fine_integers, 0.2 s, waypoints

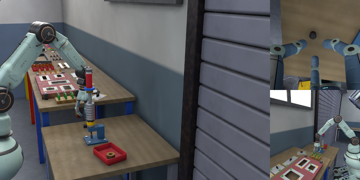R 455 94 94, -1 0 -100, -53 -85 1, 37, tips 0 -27 147, 23 13 146, -23 13 147. Base. Camera -319 -1431 753, 57 77 -29, 80 -60 0
45531,9379,9363,30162,-8575,-107,3714,0,-2665,14673,2301,1312,14646,-2300,1332,14684,0,0,0

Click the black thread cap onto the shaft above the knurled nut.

45605,10044,5832,30256,-8313,-119,3739,0,-2647,14627,2350,1302,14653,-2332,1340,14694,-8,-4,0
